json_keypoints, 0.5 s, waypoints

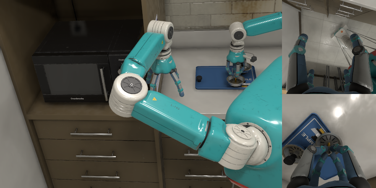R 411 -420 74, 0 -1 -100, 76 64 -1, 11, tips 0 -13 122, 12 0 122, 0 12 122, -12 0 122. L 405 108 304, 0 0 -100, 0 -100 0, 126, tips 0 73 123, 73 0 123, 0 -73 123, -73 0 123. Base. Camera -323 985 1073, 57 -59 -57, -76 -64 -9
{"right": {"points": [411.3, -419.3, 193.8, 399.1, -429.9, 73.9, 422.8, -409.9, 73.7], "thumb": [0.0, -12.6, 122.2], "index": [12.2, 0.0, 122.0], "middle": [0.0, 11.8, 122.4], "ring": [-12.1, 0.0, 122.4]}, "left": {"points": [404.7, 108.2, 424.1, 404.6, 35.3, 304.1, 404.7, 181.4, 304.2], "thumb": [0.0, 72.7, 123.1], "index": [72.8, 0.0, 123.1], "middle": [0.0, -72.8, 123.1], "ring": [-72.8, 0.0, 123.1]}, "base": [0.0, 0.0, 0.000]}

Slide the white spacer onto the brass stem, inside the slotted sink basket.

{"right": {"points": [410.8, -420.0, 173.5, 402.8, -427.1, 53.5, 418.1, -414.2, 53.4], "thumb": [0.0, -6.7, 118.6], "index": [1.3, 0.0, 116.2], "middle": [0.0, 1.3, 117.0], "ring": [-0.7, 0.0, 116.4]}, "left": {"points": [404.7, 108.2, 424.1, 404.7, 35.3, 304.1, 404.8, 181.4, 304.2]}}
